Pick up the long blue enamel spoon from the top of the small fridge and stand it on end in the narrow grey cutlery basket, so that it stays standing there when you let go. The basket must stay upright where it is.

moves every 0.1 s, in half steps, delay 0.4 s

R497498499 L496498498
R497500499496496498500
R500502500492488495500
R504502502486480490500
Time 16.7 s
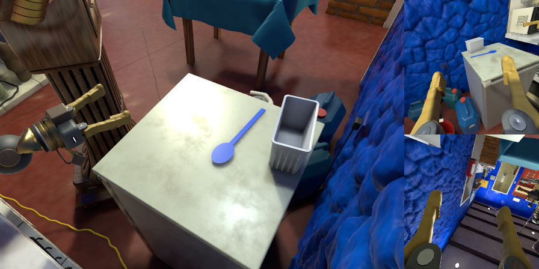C551 R449602360574507567433499574100e361540342 L459598502560507420421487440100e406536590

R508502505481472486500
R512504507479466482500
R513504506479464482500
R516506506478462481500
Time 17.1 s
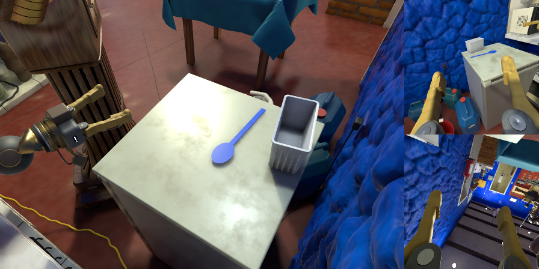C551 R449602360571508570430502571100e362540342 L459598501560507420421486440100e406536590

R518506505478464481500
R519506507478464481500
R520506509478464481500
R520506509479462478500
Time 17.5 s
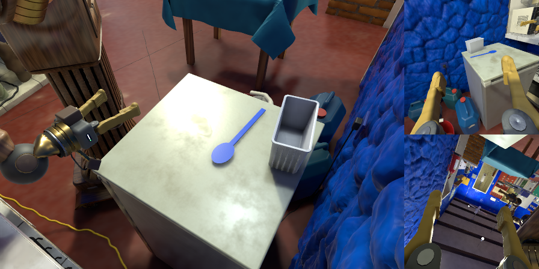C551 R452603361557510582418518554100e368543339 L459598501560507420421486440100e406536590

R521508508479462478500
R523508507480464480500
R524508508480464480500
R527508509482464479500
